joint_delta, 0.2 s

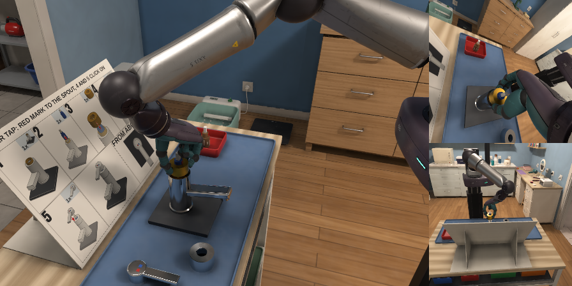R joints 11 73 50 56 119 -105 -14, 604 15 139, 1 0 -100, -69 -73 -1, 33, tips 14 22 124, 23 71 125, 6 70 125, -10 42 56, -22 41 51. Torso joints 817. Base. Camera 478 630 614, 7 -83 -56, -100 -8 0

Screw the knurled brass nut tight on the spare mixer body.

R512556521355656438765485t506521495i499488497m500489496r500501499l500500500 B500500500
